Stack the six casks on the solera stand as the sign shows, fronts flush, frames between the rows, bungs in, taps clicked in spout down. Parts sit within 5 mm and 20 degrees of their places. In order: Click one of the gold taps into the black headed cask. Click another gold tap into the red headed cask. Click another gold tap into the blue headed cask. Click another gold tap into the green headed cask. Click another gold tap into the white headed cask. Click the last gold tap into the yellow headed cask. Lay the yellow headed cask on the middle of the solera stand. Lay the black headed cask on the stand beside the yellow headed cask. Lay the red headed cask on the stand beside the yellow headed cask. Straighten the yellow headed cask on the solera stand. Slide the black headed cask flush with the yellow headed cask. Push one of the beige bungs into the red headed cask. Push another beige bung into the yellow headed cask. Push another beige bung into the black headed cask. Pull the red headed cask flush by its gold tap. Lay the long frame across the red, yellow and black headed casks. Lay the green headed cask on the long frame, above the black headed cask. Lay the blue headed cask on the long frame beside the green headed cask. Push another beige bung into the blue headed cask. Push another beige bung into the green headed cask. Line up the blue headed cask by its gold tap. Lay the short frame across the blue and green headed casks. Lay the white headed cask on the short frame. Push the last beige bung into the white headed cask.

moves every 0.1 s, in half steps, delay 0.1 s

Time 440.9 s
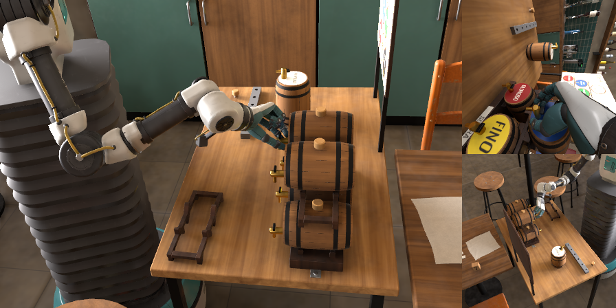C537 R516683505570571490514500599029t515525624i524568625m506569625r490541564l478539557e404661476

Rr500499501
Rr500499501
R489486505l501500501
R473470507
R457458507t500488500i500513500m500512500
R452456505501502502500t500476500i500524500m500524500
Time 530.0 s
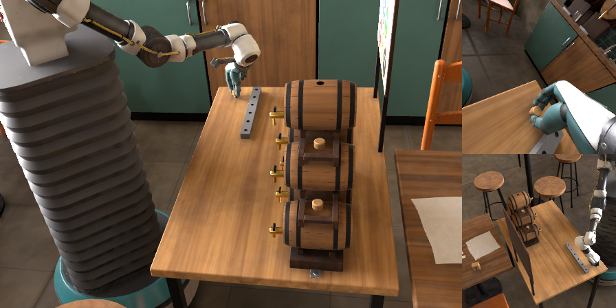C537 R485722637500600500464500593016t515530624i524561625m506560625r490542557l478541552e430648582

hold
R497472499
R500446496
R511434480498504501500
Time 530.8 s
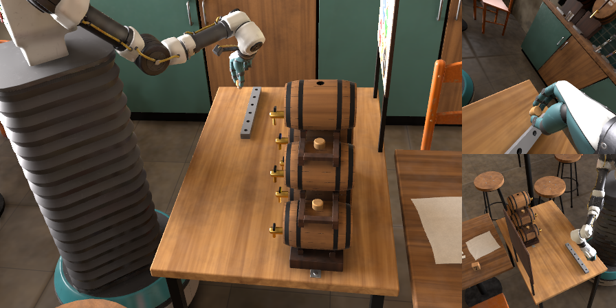C537 R490707627498600499470500595016t515530624i524561625m506560625r490542556l478542551e429652576

R549434410497518503500
R547434409495518504500
R547434409495520504500
R546434407496520506500
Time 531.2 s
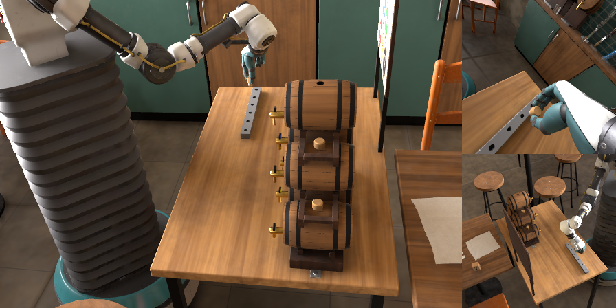C537 R500695610495600497482502598016t515530624i524561625m506560625r490542556l478542551e434653564

R545436405497520503500
R543436406497520503500
R541434407497520503500
R541432407497520503500
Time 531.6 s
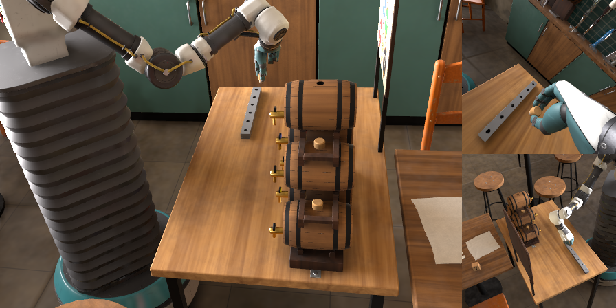C537 R509683591492600496496504600016t515530624i524561625m506560625r490542556l478542551e441650550

R541432407496520502500
R539434406496522502500
R536434405496522502500
R535432403496522502500
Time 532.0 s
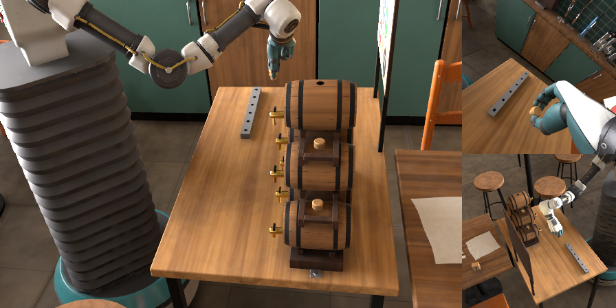C537 R517671573490599495510506599016t515530624i524561625m506560625r490542556l478542551e447643537

R533432404498522501500
R533432404498522501500
R532432404498522501500
R529432403498524501500
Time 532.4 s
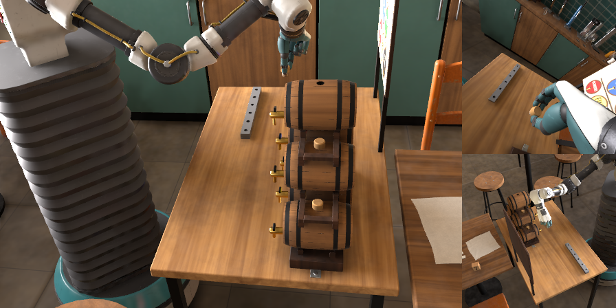C537 R525658554489599495524507597016t515530624i524561625m506560625r490542556l478542551e452634524

R528432402499524498500
R524432401499524498500
R521432400498524496500
R519430401498526496500
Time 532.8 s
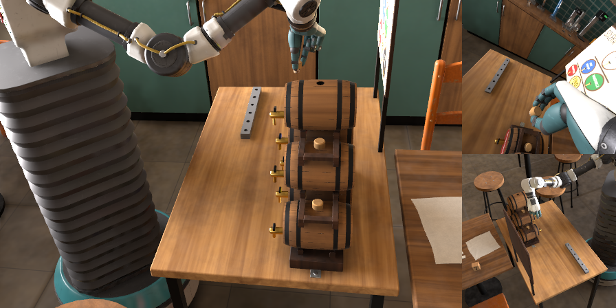C537 R531646535488599497540507592016t515530624i524561625m506560625r490542556l478542551e454624515

R519430401500526496500
R516430398500526496500
R513432397500526494500
R507434397501528491500
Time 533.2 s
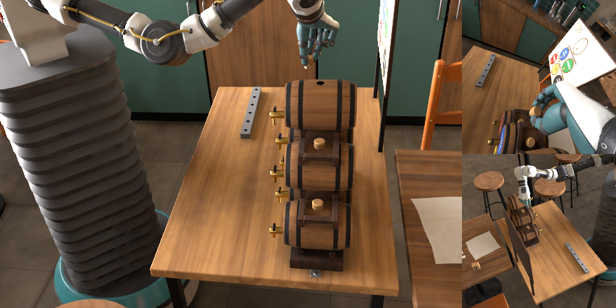C537 R536632513491600499557506582016t515530624i524561625m506560625r490542556l478542551e456611507

R505434398501528491500
R503436397501530491500
R501440404501528491500t500515496m500494498r500501499
R497456419501524491500
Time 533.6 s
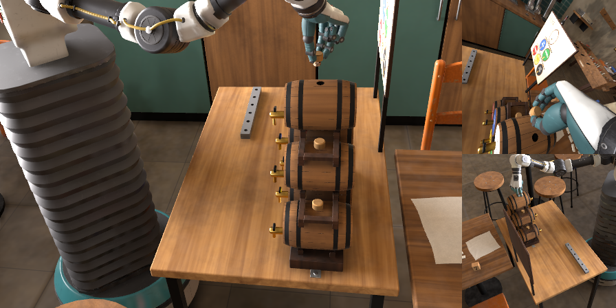C537 R538620493497600502572501570016t515530624i524561625m506560625r490542556l478542551e456601502

R495474441501518491500
R494508470
R494530490499504498500
R494530502
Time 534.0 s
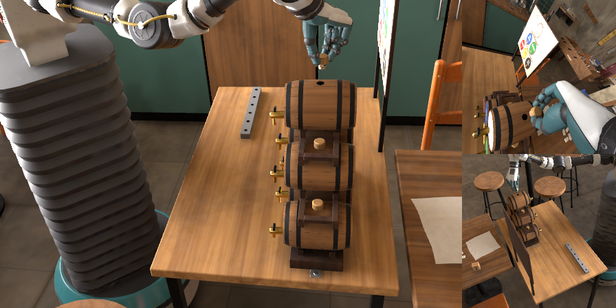C537 R538619485501600502577498564016t514530624i524561625m506561625r490543556l478542551e454599499

hold
hold
hold
hold
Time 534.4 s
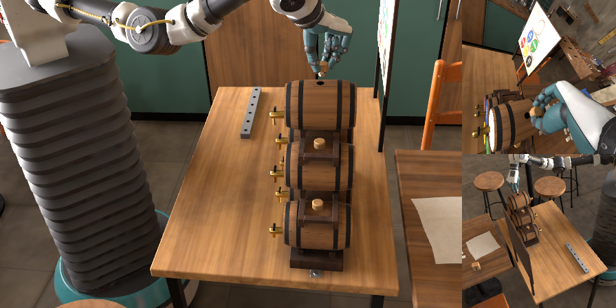C537 R538622485500600502577498563016t514530624i524561625m506561625r490543556l478542551e453601498

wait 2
R493498503
R492498506
hold
R493496503t502515496m500493497
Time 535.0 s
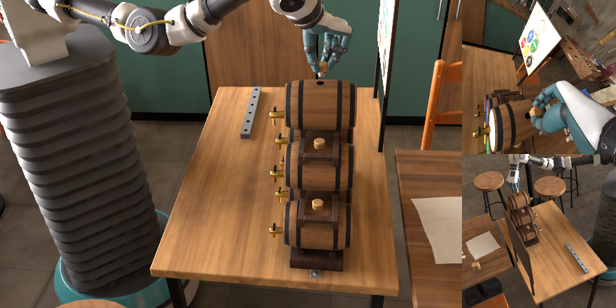C537 R538623485500600502577498563016t514530624i524561625m506561625r490543556l478542551e452602497

hold
hold
R490506502498502501500
R487512501499502503500
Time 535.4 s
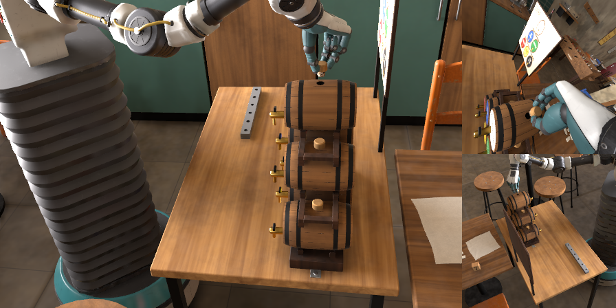C537 R538622485500600502577498563016t514530624i524561625m506561625r490543556l478542551e452602497

R487514501
R493510503
R497508503
R499506503
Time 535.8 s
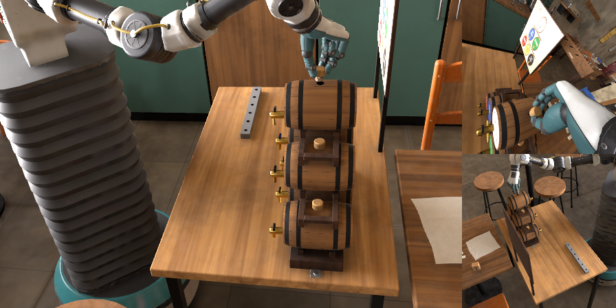C537 R537626485499600502578500563016t514530624i524561625m506561625r490543556l478542551e450603495

R499506503
R499506503
R497506503
R494506502
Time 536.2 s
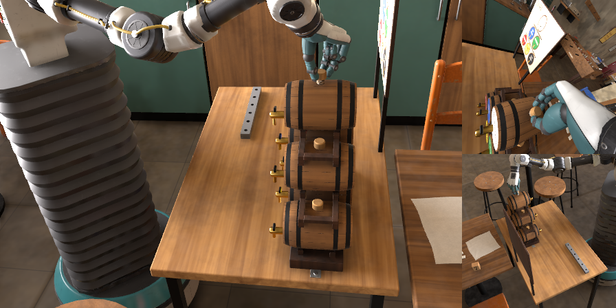C537 R537627485499600502578500563016t514530624i524561625m506561625r490543556l478542551e450604495

hold
hold
hold
R495506504
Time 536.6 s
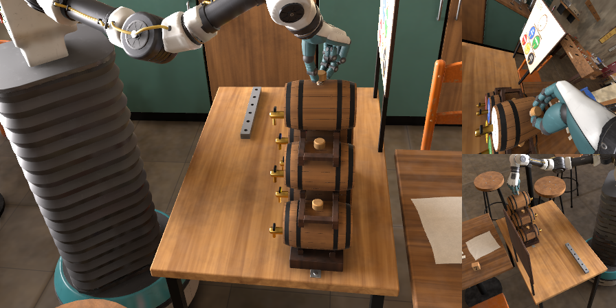C537 R537628485499600502578499563016t514530624i524561625m506560625r490543556l478542551e450604495

Rt502512497i499493498m500495498
R494504502t501504499i500498499m500498499
R494498502t500499500i500501500m500501500
Rt500497500i500503500m500503500
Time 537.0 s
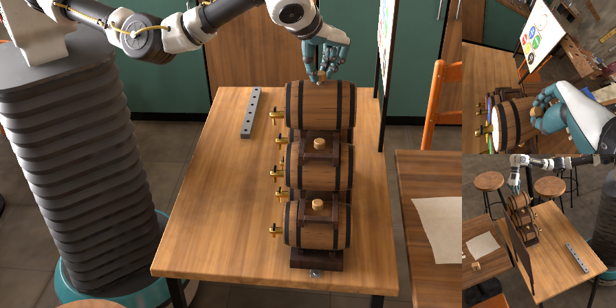C537 R537628485499600502578499563017t514529624i524561625m506561625r490543556l478542551e450604495

Rt500495500i500505500m500505500
Rt500495500i500507500m500508500r500498504l500498504
Rt500498500i500505500r500499503l500499503
Rm500503500r500498507l501498506
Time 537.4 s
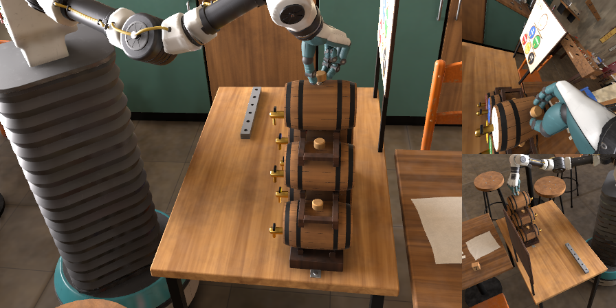C537 R537628485499600502578500563030t514524624i524568625m506569625r490541558l478540553e450604495

R494492502t501501500r500499504l501500503
R494474502497500499500l500500503
R494458502497500497500r500500502l500500502
R494462502r500500502
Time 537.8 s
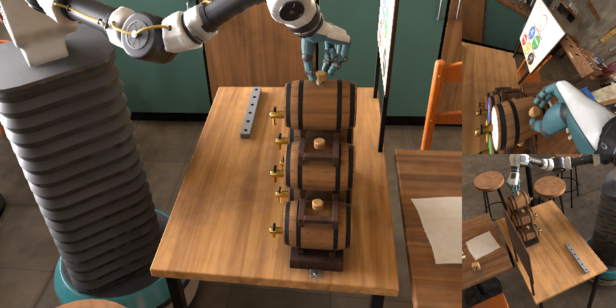C537 R537626485499600501578500563030t515525624i524569625m506569625r490540562l478540557e450604495

Rr500500502
R494494502r500500502l500500501
Rt500505500i500496500m500495500r500500502l501499501
hold
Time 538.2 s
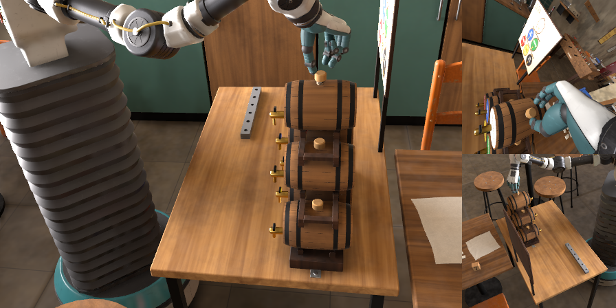C537 R537622485500600500578500563029t515525624i524569625m506569625r490540565l478540559e451602496

Ri500495500
Rt500504500i500495500m500495500
Ri500495500m500495500
Rt500504500i500495500
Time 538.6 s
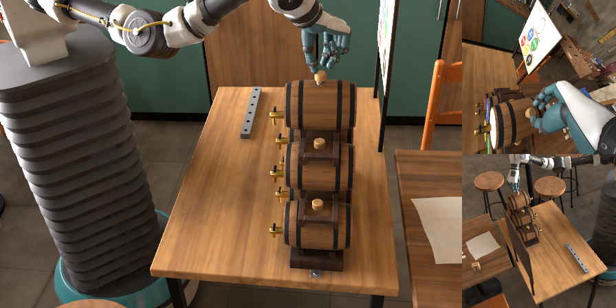C537 R537622485500600500578500563017t515530624i524563625m506563625r490540566l479539559e451602496

Rt500504500i500495500m500495500
Rt500504500i500495500m500495500
Rt500504500i500495500m500495500
Rt500504500i500495500m500495500
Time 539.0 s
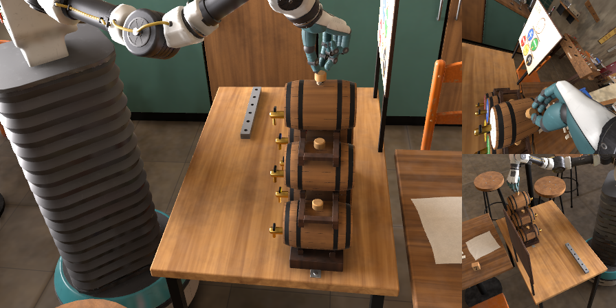C537 R537622485500600500578500563006t515535624i524556625m506556625r490540566l479539559e451602496

Rt500504500i500495500m500495500
Rt500504500i500496500
Rt500504500
hold
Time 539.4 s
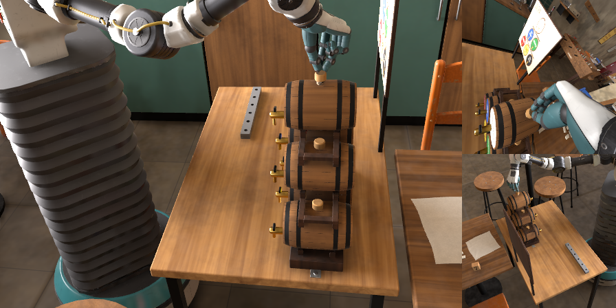C537 R537622485500600500578500563000t516540624i524551626m506551625r490540566l479539559e451602496

Rt500504499i499497499m500497499r500500499
Rt501510496i498494497m500495497r500500497l500501498
Rt501515494i497492497m500492496l500500497
Rt500507498i499496499m500497499r500500497l501500497
R493500503t500502500i500498500m500499500r500500497l501500498
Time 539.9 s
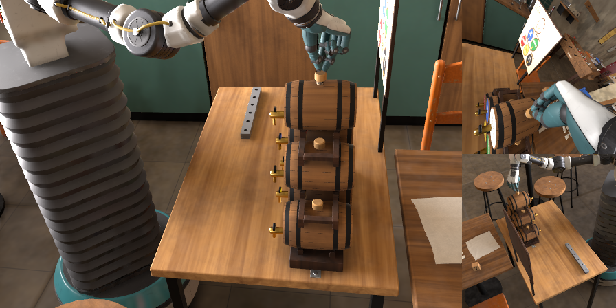C537 R537622485500600500578500563000t515543624i523550626m507549625r490540563l479539557e451602496

R493506503t500502499i500498499r500500497l500500498
R493510503498500501500t500502499r500501498l500501499
R495512504i499499499m500499499r500501500
R495516504t500505499l500500501
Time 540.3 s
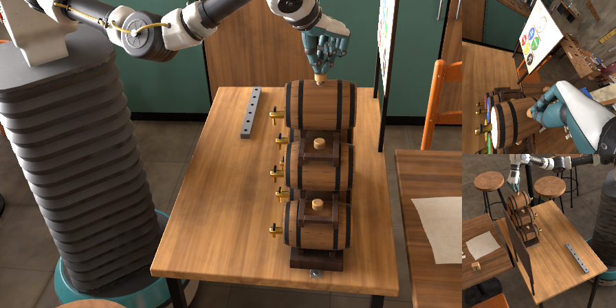C537 R537624485500600500578500563000t515540624i523548625m506549625r490540560l479540555e450603495

R495520504i500499500m500498500l500500501
R496528502500500500500t501509497i500497499m500497499
R498534501
R500534500t501509497
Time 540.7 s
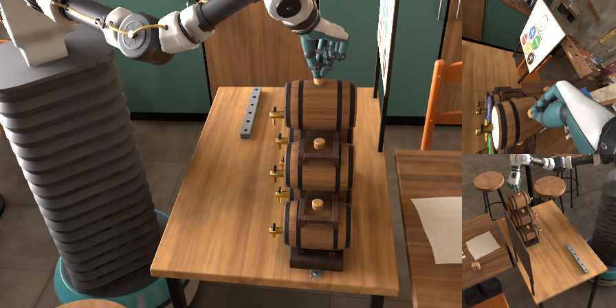C537 R537627485501600500578499563000t515540625i524547625m507548624r490541561l479540556e449604493

Ri499498499l500500499
hold
hold
hold
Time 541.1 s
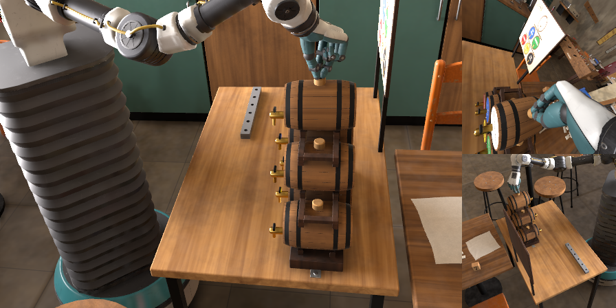C537 R537627485502600500578499563000t514539625i523547624m507548624r490541561l478540555e449604493

R499506503
R500484504i499499500
R499464507499498503500t501498500i502508502m500508502r499500501l500500501
R492448516498496501500t500478502i503524503m502527503r500500502l501499502
R475448539500486500500t500465500i501540501m502537501r500499505l501498503
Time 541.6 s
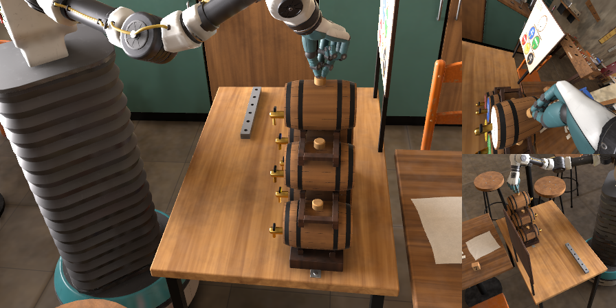C537 R537625484500600500578500563000t515541624i524550626m507550625r490541561l478540555e450603495

R462456559500476500500t500468499i499532499m499529499r500499503l501499503
R449460575500468500500t500481498i498519497m498518498r500500502l500500502
R441462583501466502500r500500501
R437464589501464502500l500501501
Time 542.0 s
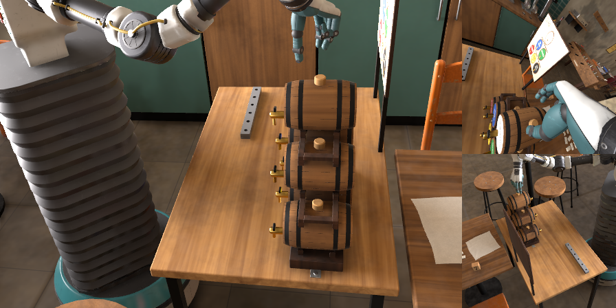C537 R531615496500600499566501575066t515506624i524587626m506587625r490540565l479538559e446603490

R436466592501464502500
R435468592502466499500
R437470587502468499500
R443474571502472499500
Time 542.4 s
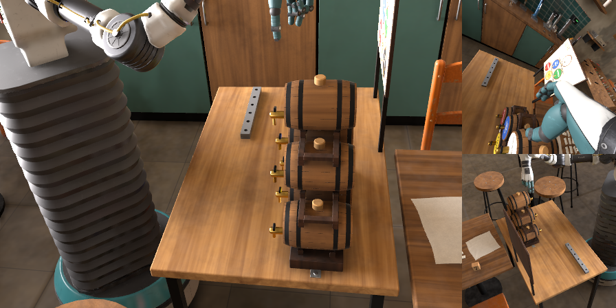C537 R520610511500600499550501587070t515504624i524589625m506589625r490540566l479539559e442601485

R456480555502478499500
R474488532
hold
hold
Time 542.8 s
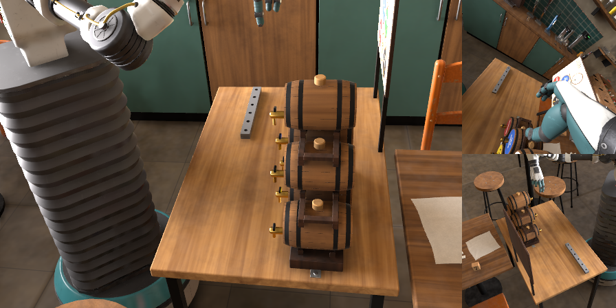C537 R511607522500600499536501593070t515504624i524589625m506589625r490540566l479539560e438597481

hold
hold
R497496503
hold
hold
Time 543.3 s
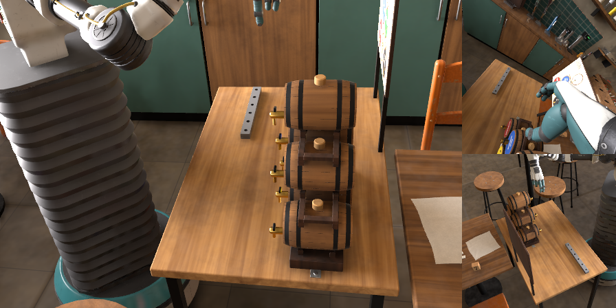C537 R512607522500600499536500593070t515504624i524589625m506589625r490540566l479539560e438597481

hold
hold
hold
hold
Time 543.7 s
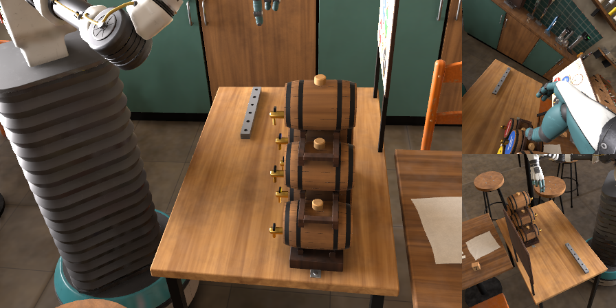C537 R511607522500600499536500593070t515504624i524589625m506589625r490540566l479539560e438596481

hold
hold
hold
hold
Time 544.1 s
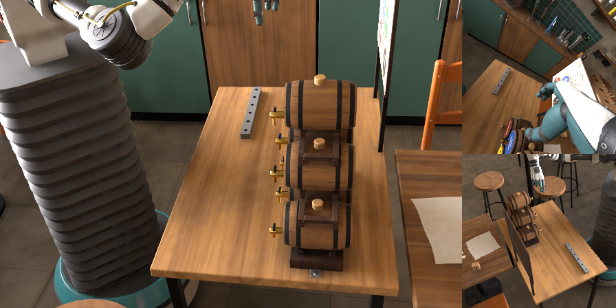C537 R511607522500600499536500593070t515504624i524589625m506589625r490540566l479539560e438596481

done
